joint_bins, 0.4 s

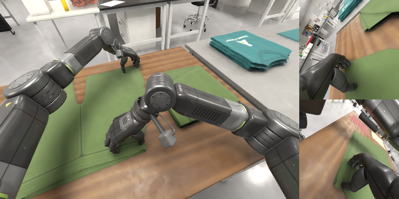R joints 83 9 -70 106 90 -76 -23, 343 117 17, 0 0 -100, -42 91 0, 60, tips 15 9 125, 21 84 125, 4 84 125, -12 85 122, -27 87 109. L joints 97 24 -74 40 91 -60 -36, 759 214 16, 9 8 -99, -71 71 -1, 60, tips 15 -9 125, 21 -84 125, 4 -84 125, -12 -85 122, -27 -87 109. Torso joints 147. Base. Head 9 36. Camera 191 14 420, 66 12 -75, 14 -99 -3

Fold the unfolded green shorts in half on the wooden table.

128 128 128 127 128 128 127 160 128 128 128 128 128 128 128 128 128 128 128 128 128 128 128 127 126 129 124 128 128 125 160 128 128 128 128 128 128 128 128 128 128 128 128 128 128 128 128 128 128 128 128 128
